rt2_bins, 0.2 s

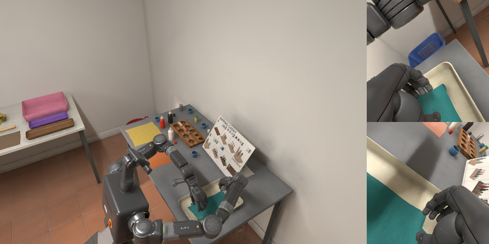R 638 -142 52, 0 -2 -100, 0 100 -2, 30, tips 15 25 124, 21 69 125, 4 69 125, -12 70 122, -28 72 109. L 421 -159 75, 0 -4 -100, -8 100 -4, 38, tips 15 -20 124, 21 -73 126, 4 -73 125, -13 -74 121, -28 -76 110. Base. Camera -30 -863 1281, 39 72 -58, 87 -49 -2

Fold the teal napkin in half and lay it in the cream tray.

0 128 133 120 128 128 128 177 128 128 128 128 128 128 128 128 128 128 128 128 128 128 128 123 140 111 127 129 138 167 128 126 128 128 130 128 128 129 128 128 128 128 128 128 128 128 128 128
